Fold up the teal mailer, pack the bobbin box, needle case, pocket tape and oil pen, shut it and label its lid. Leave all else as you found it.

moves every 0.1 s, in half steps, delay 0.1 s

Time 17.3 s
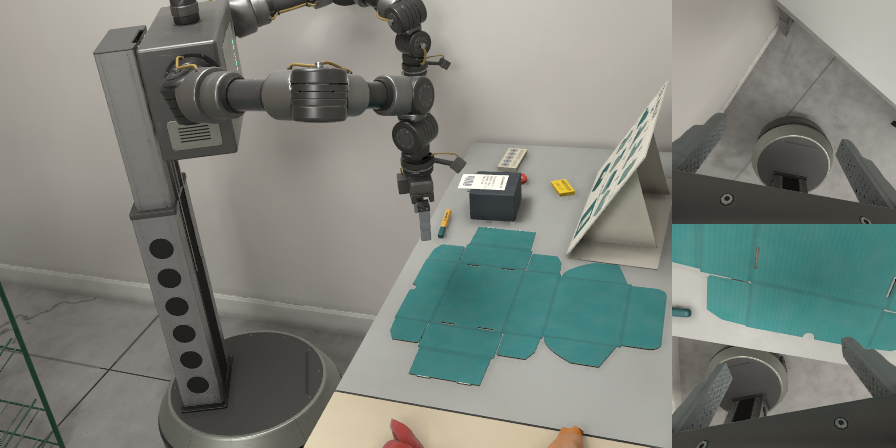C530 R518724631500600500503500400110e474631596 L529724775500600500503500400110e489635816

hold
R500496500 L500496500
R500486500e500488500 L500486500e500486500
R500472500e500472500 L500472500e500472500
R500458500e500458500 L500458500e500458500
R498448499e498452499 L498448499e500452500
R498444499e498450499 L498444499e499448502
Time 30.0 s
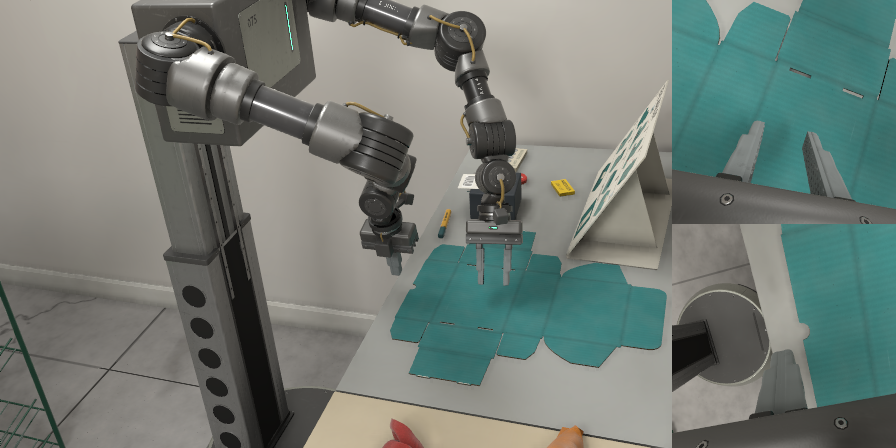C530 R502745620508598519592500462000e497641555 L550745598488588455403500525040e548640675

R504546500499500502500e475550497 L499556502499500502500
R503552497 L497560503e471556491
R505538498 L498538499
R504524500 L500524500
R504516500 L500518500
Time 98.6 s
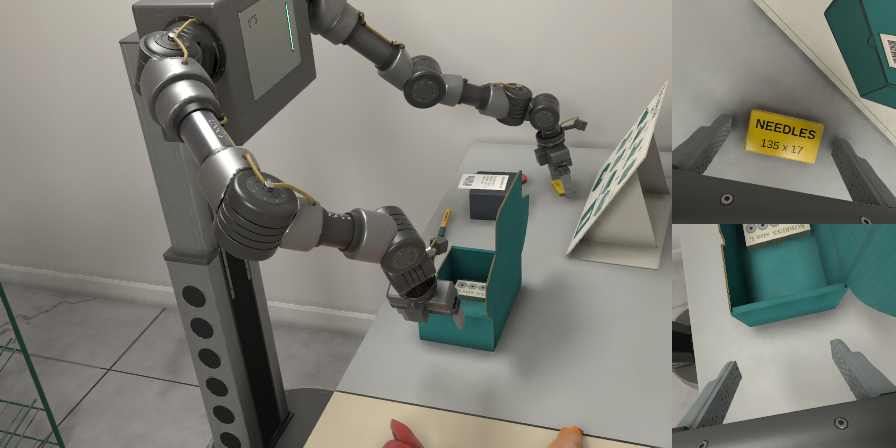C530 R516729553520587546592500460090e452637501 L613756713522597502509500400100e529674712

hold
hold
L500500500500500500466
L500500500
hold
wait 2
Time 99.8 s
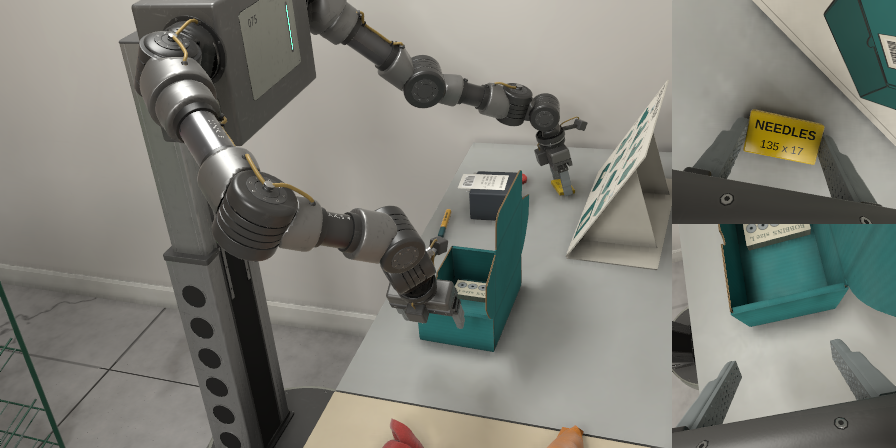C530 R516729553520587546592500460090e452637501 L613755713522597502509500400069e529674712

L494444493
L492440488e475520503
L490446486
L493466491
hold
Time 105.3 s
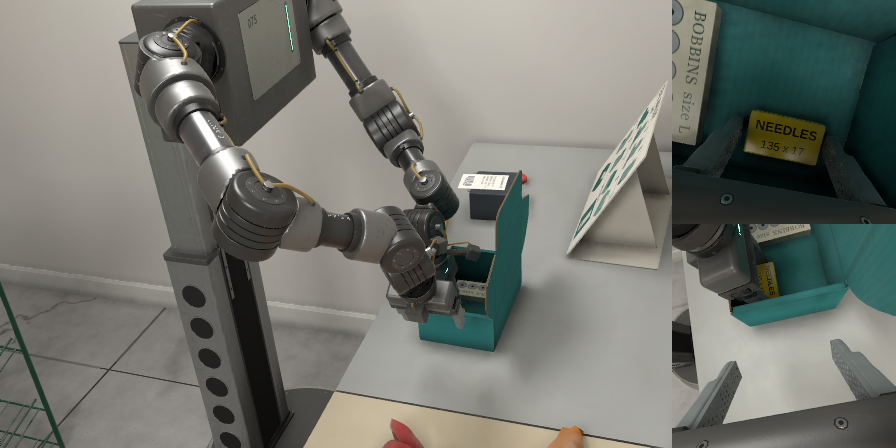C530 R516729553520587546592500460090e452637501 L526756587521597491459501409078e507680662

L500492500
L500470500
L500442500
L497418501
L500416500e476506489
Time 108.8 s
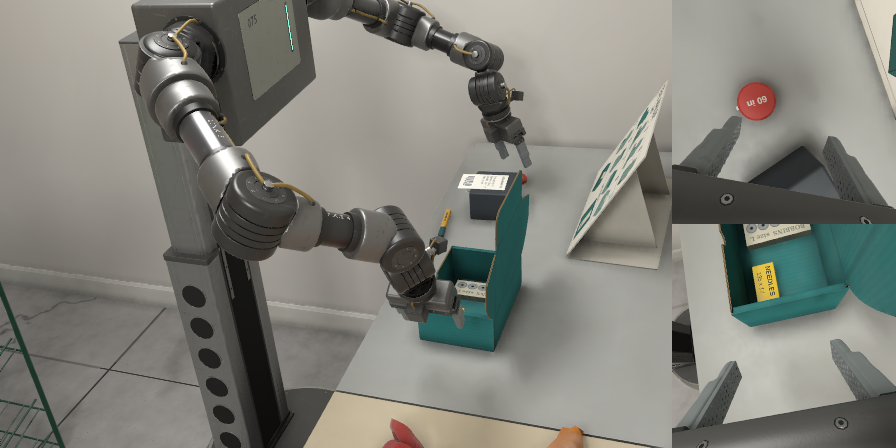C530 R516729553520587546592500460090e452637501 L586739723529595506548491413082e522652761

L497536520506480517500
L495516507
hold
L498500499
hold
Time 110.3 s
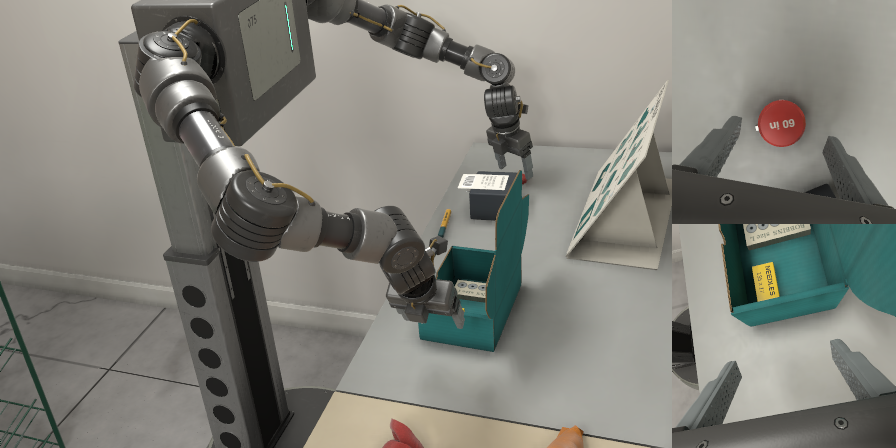C530 R516729553520587546592500460090e452637501 L587751730518597514559500419082e526657751

L505526504
L503514503
hold
hold
hold
L498500499500500500466
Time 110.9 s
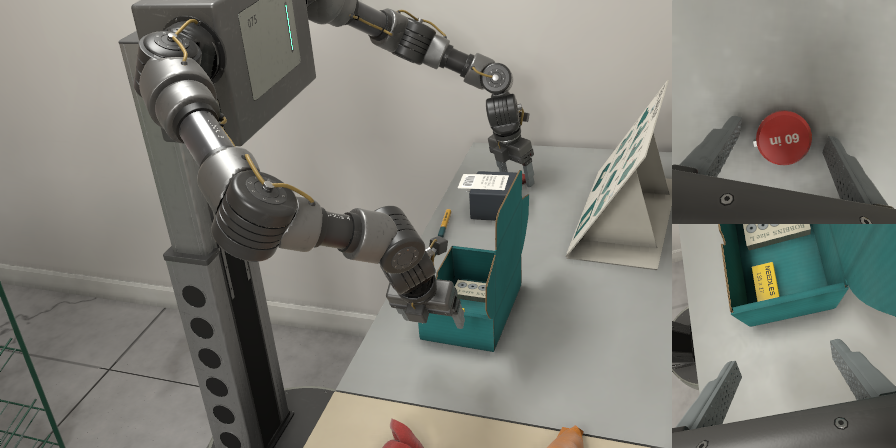C530 R516729553520587546592500460090e452637501 L588756731518597513559500419082e526660749

hold
hold
hold
hold
hold
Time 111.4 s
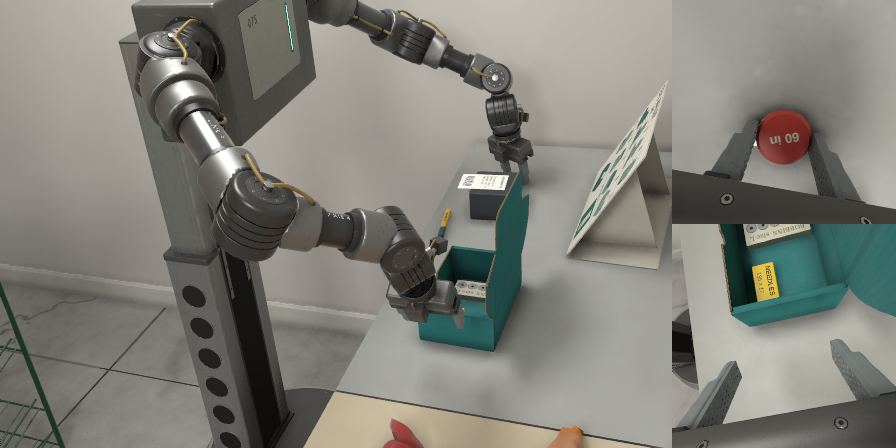C530 R516729553520587546592500460090e452637501 L588756731518597514559500419051e526660749

L500494500
L500482500500500500496
L501464498
L500448496
L497438490e507470520
L495440485
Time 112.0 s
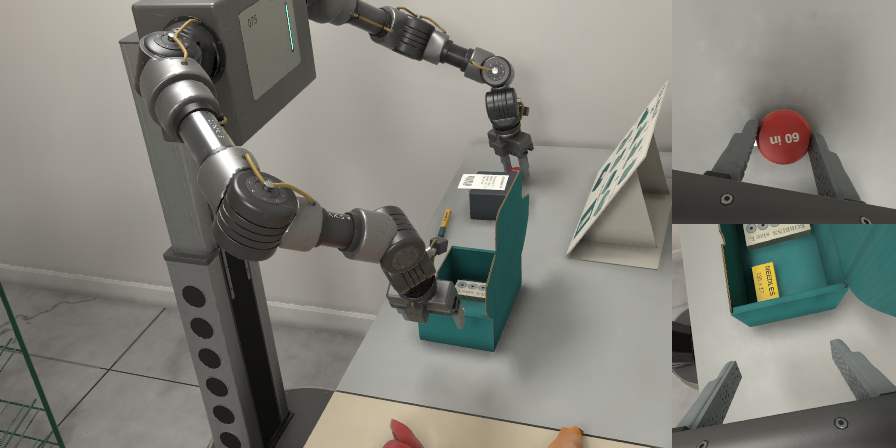C530 R516729553520587546592500460090e452637501 L588751731519597514559500419051e526658751

L495456485
L497478490
hold
hold
hold
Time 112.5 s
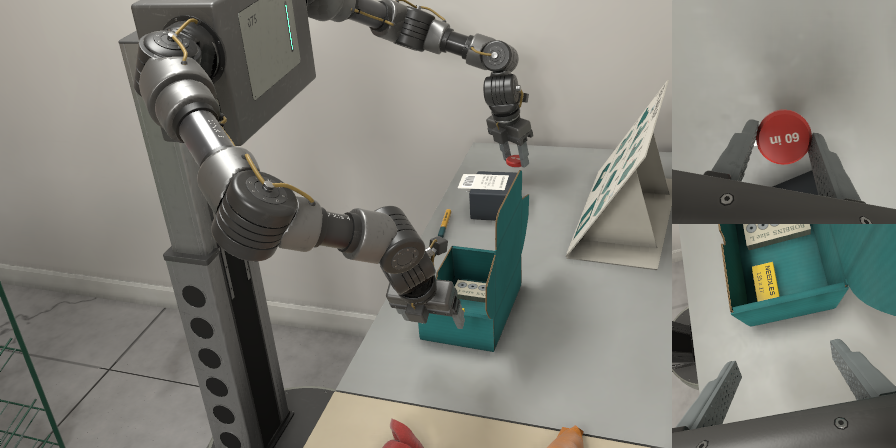C530 R516729553520587546592500460090e452637501 L587742728518597514559500419051e527654754

hold
hold
L495484485496516494500
L490468464490530486500
L479458432487542478500
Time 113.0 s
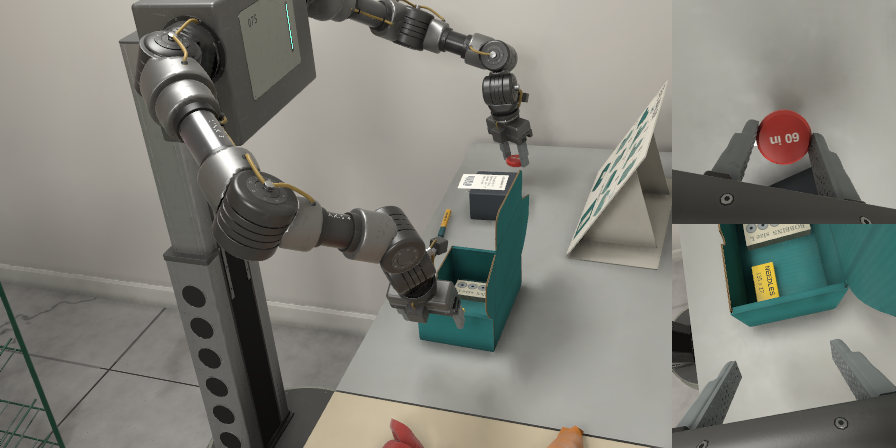C530 R516729553520587546592500460090e452637501 L587740727521597511554498416051e527653754

L469462402488544476500
L464470381490542477500
L463476373493538480500
L464482369494534481500e502526477
L464486371496530483500
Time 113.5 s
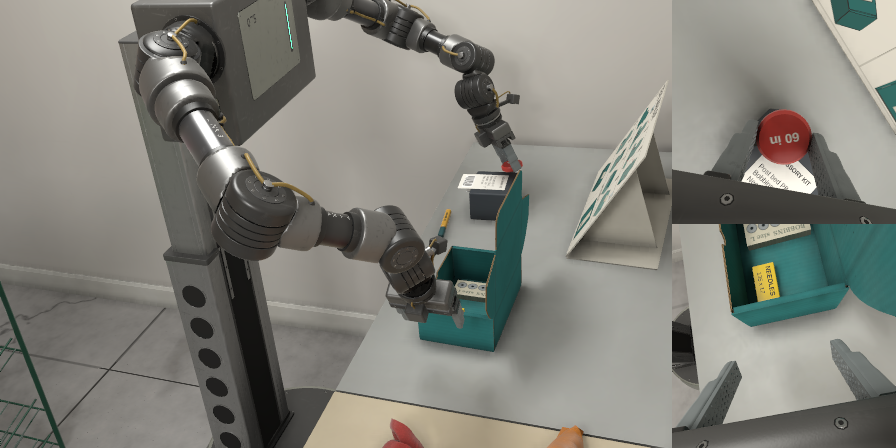C530 R515729553520587546592500460090e452637501 L579732702539592493521483404051e521654761

L463488373497526484500
L461488372499524487500
L462490370501524487500
L462492368500524489500
L461494367502522490500e515542416
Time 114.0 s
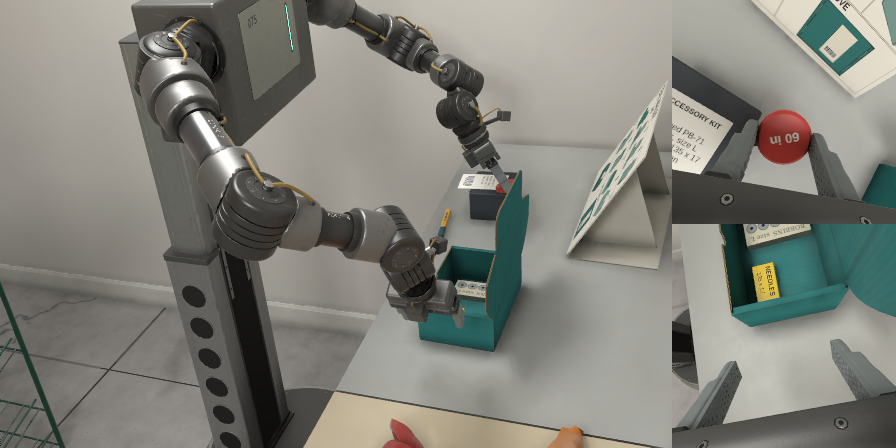C530 R516729553520587546592500460090e452637501 L570730671547586483498481402051e523663749

L460496369502520490500e516538408
L462496370504520491500e514536401
L462498374502518494500e511534397
L461496372504518495500e508530388
L460500374505518498500e504524384
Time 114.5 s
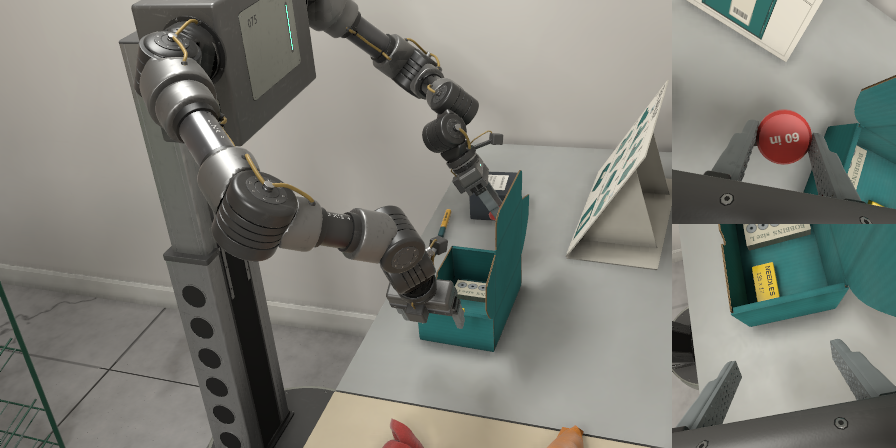C530 R516729553520587546592500460090e452637501 L561729640550584476481484403051e526673727

L458500373507518498500e496520375
L458502373508516501500e491516371
L460504376511516504500e485510364
L458508373512516507500e481500358
L462512374515514512500e477488352
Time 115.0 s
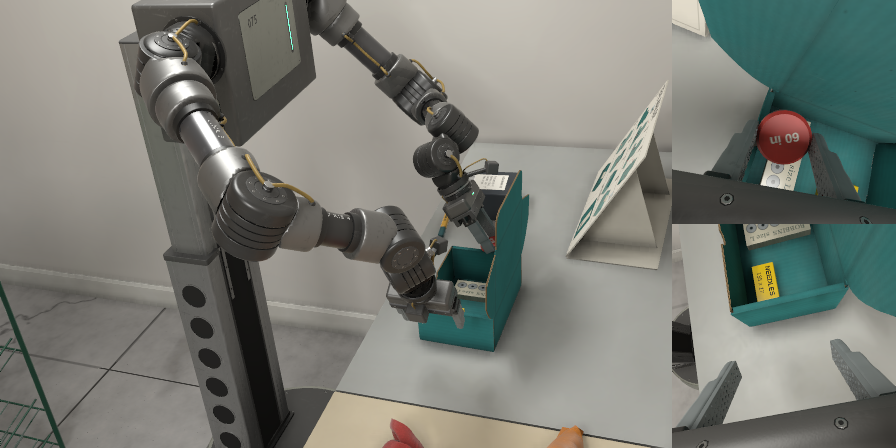C530 R516729553520587546592500460090e452637501 L552730609546586476467491406051e526678697

L462520381518512520500e472474348
L468528398523510530500
L473536419527508536500e467448355
L478554451520506531500e473460398
L486574480
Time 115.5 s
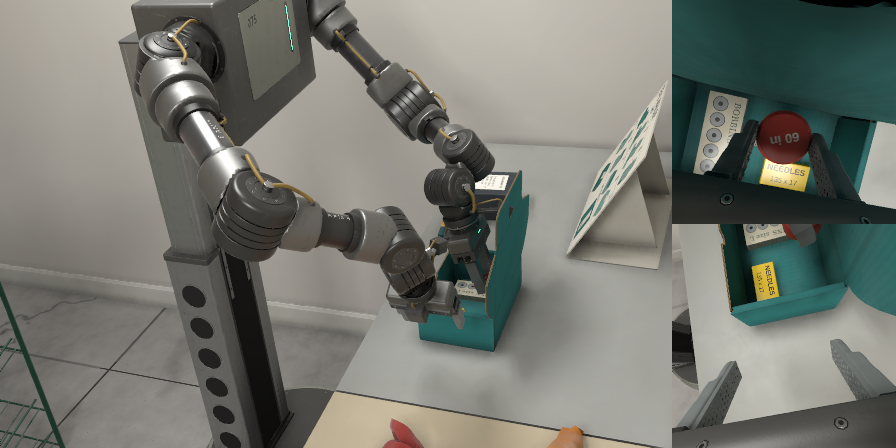C530 R516729553520587546592500460090e452637501 L544736584524596489460499408051e519670661

L498582499
L502574505
L502558505
L502540505
L503526503
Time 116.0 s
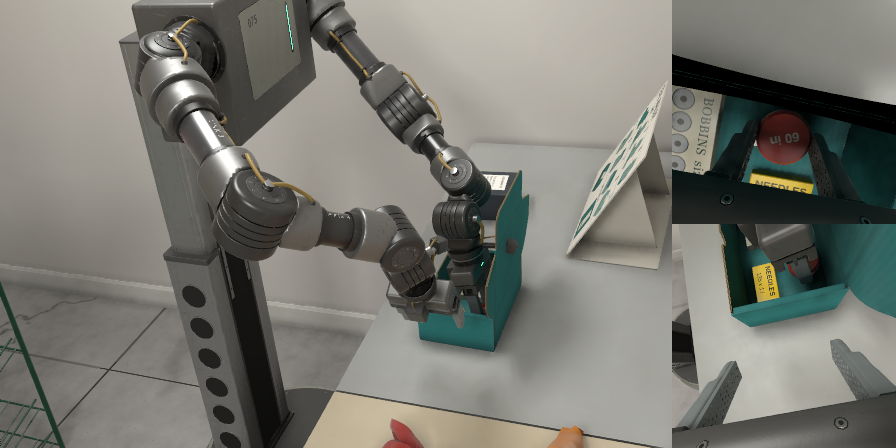C530 R516729553520587546592500460090e452637501 L543753583520597490459499409051e515668653

L502516501501500498510
L501508503500500500508
hold
L501500503
hold
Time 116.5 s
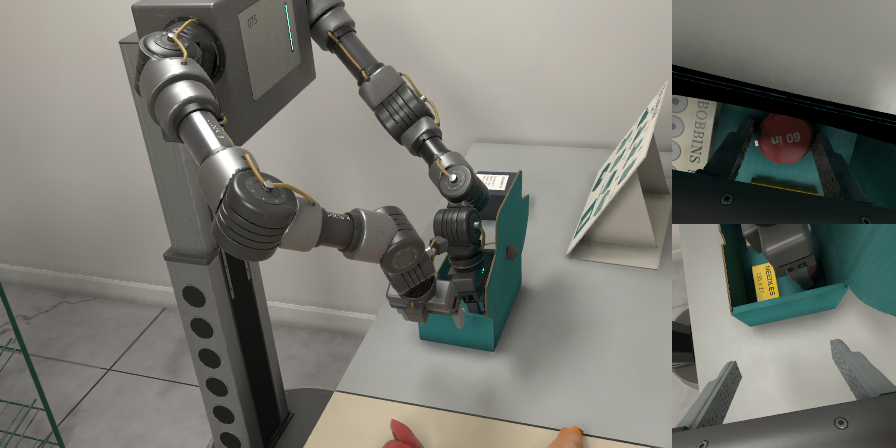C530 R516729553520587546592500460090e452637501 L543755583520597490459500409059e514668652

L500482500
L500456500
L500428500
L501412503e517494511
L508414518493490489500e519510539
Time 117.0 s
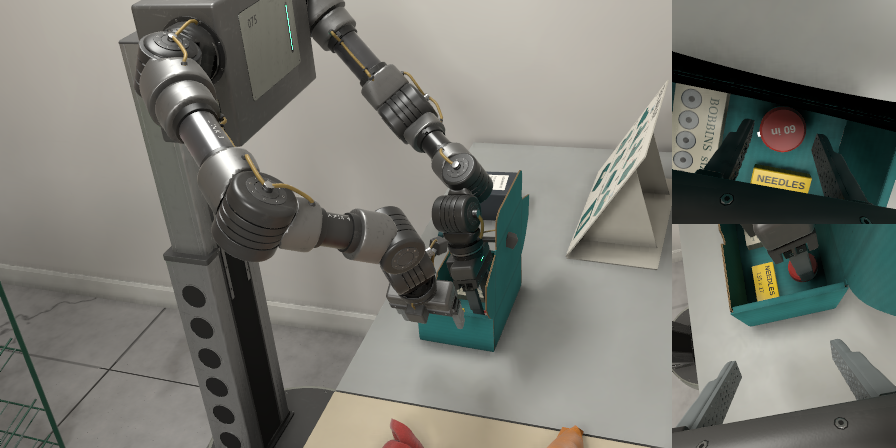C530 R516729553520587546592500460090e452637501 L543746583520597490459499409059e516669654

L519428541481478476500e517540584
L517450573472466468485e511566628
L507464599466460470500e505566651
L496474618466458476500
L485484629468456483500
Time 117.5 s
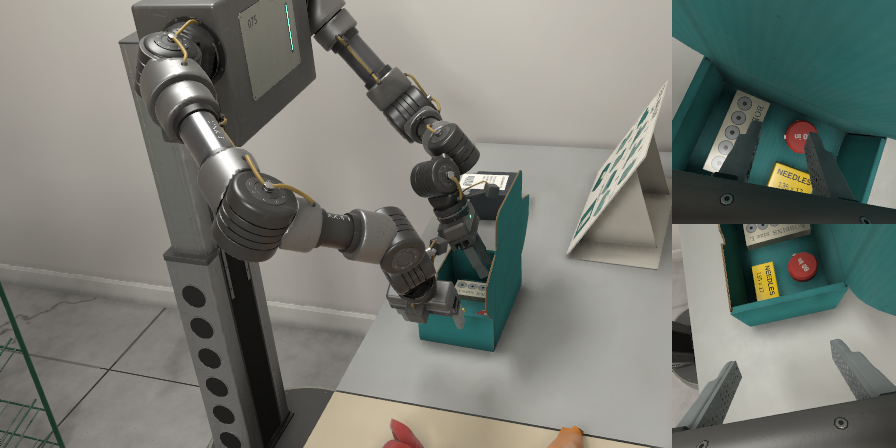C530 R516729553520587546592500460090e452637501 L546732597542588480479488403044e519678675

L480494631469456491500
L476500630472456496500
L478506631474454501500
L475510634476454508500
L475514634478452513500
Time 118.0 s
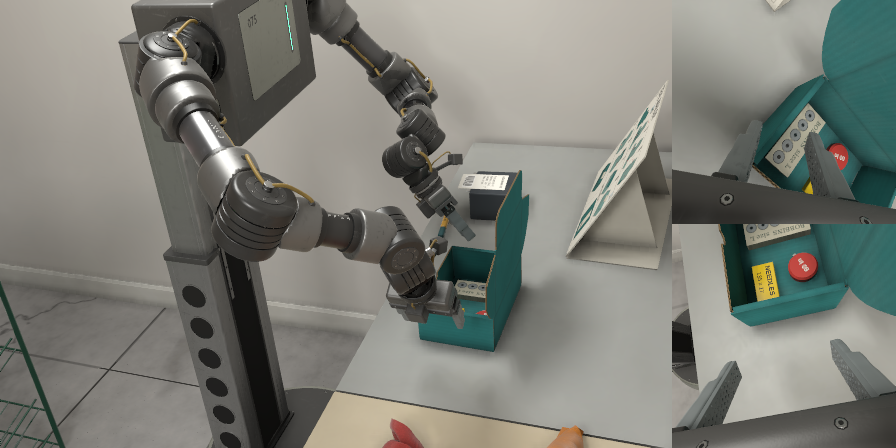C530 R516729553520586546592500460090e452637501 L541730628555581478514465407044e522680711

L474516629481450516500
L476520619485448522500
L480522608489450524500e358550592
L482524602492450527500e318564562
L488524594498448527500e310566509
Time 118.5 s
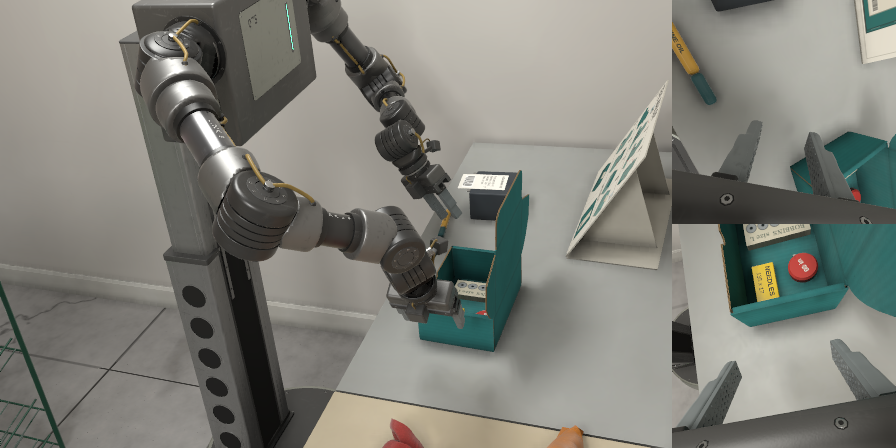C530 R516729553520587546592500460090e452637501 L536735657548587488555460427044e505683738

L489528590505446532500e319564459
L494532583512446537500e376550425
L499536577517444541500e442534416
L501534558522450538500e500520427
L503528542522460532500e531512446
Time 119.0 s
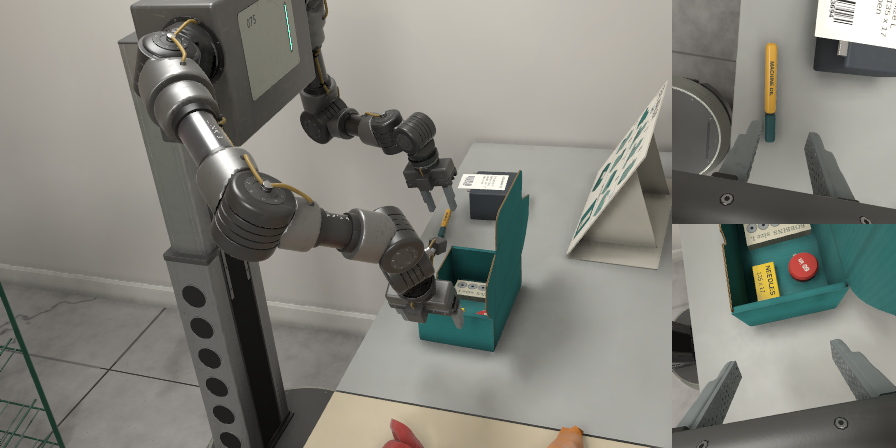C530 R515729553520586546592500460090e452637501 L533742677521597510590485459044e468697729

L504516523517474522500
hold
hold
hold
L500500500
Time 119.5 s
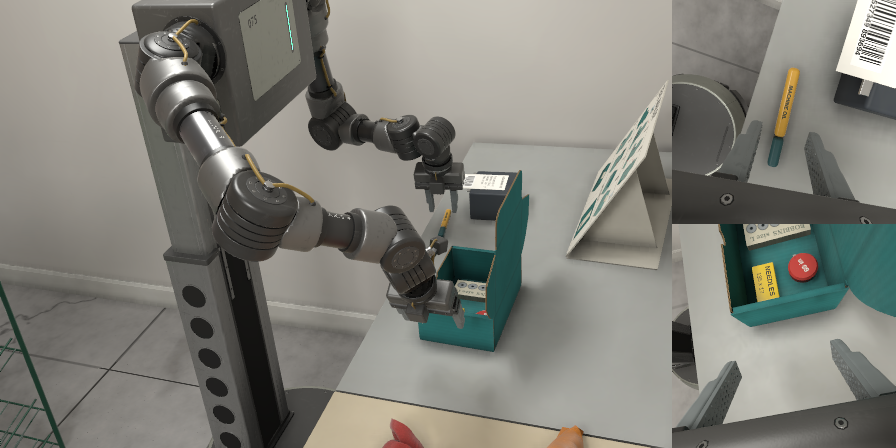C530 R516729553520587546592500460090e452637501 L534745682506597522596500472044e473699722

L501510503
L500534504
L498554506499502502500
L497554507
L500540506
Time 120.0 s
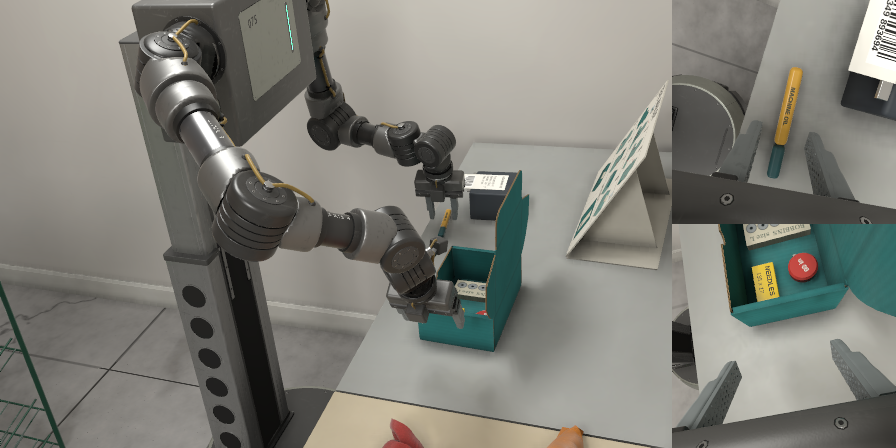C530 R516729553520587546592500460090e452637501 L534752682506597522596501472044e472699722

L502524505
L501512503
hold
hold
L500500500500500500466
hold
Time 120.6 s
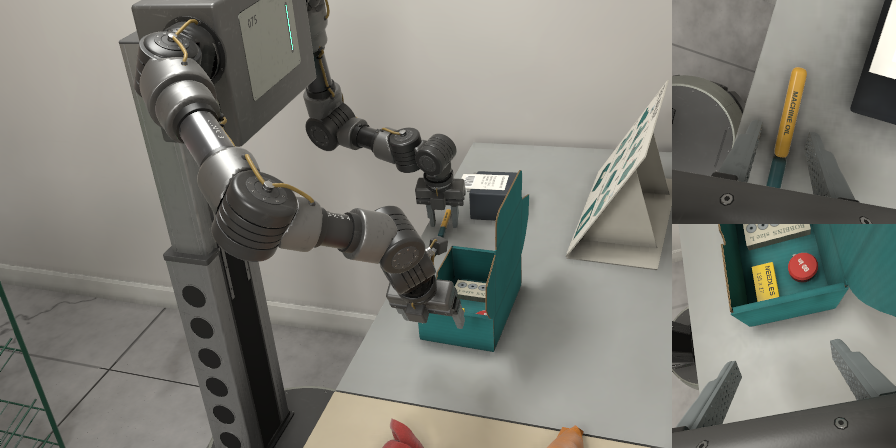C530 R516729553520587546592500460090e452637501 L534756683506598521596501471044e471699722

hold
hold
hold
hold
L500496500
L500486500
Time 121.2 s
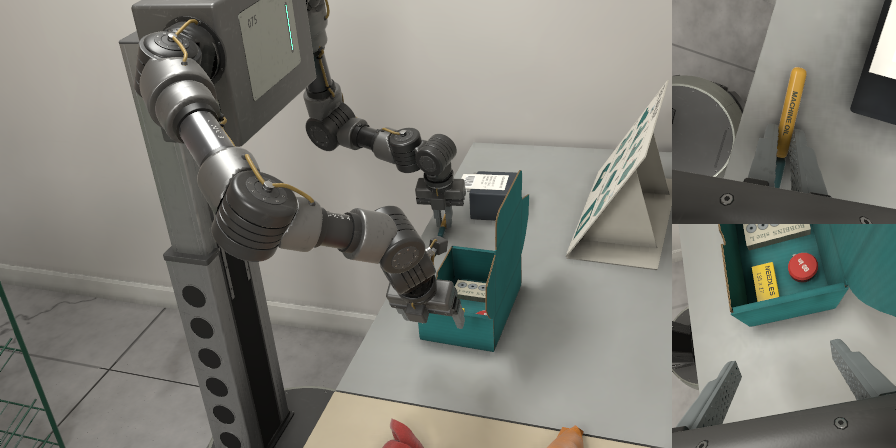C530 R516729553520587546592500460090e452637501 L534756683506598521596501471013e471699721

L500472500
L499454497
L499442491
L501440485
L502450484
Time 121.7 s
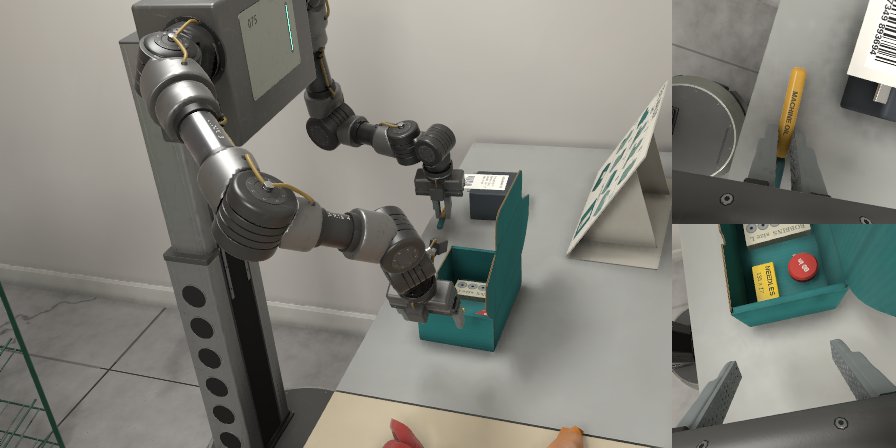C530 R516729553520587546592500460090e452637501 L534748683506598521596500471013e472699722

L502470490
L500490496
hold
hold
hold
hold
